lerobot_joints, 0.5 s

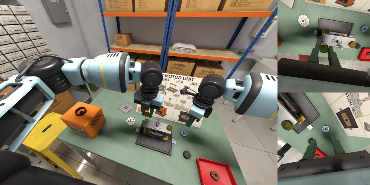R joints 124 39 -103 104 96 -82 3, 494 -180 945, -1 0 -100, 87 -49 -1, 44. L joints 123 19 -94 100 98 -88 70, 460 32 989, 0 0 -100, -19 -98 0, 26. Torso joints 426. Base. Head 12 40. Camera 187 17 1345, 75 15 -64, 20 -98 0
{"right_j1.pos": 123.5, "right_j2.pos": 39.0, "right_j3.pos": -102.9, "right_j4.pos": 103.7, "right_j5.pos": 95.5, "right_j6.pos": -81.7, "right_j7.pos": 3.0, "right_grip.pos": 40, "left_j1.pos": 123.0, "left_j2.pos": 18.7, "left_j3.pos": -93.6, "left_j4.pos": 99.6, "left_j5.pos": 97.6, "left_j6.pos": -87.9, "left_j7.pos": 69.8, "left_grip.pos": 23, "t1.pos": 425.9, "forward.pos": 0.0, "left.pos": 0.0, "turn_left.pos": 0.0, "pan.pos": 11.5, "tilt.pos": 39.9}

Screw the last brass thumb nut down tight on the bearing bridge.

{"right_j1.pos": 115.5, "right_j2.pos": 38.1, "right_j3.pos": -107.7, "right_j4.pos": 100.5, "right_j5.pos": 87.8, "right_j6.pos": -73.3, "right_j7.pos": -17.9, "right_grip.pos": 40, "left_j1.pos": 122.8, "left_j2.pos": 18.7, "left_j3.pos": -93.7, "left_j4.pos": 99.6, "left_j5.pos": 97.5, "left_j6.pos": -87.8, "left_j7.pos": 69.9, "left_grip.pos": 0, "t1.pos": 426.6, "forward.pos": -0.2, "left.pos": -0.1, "turn_left.pos": 0.0, "pan.pos": 11.5, "tilt.pos": 39.9}
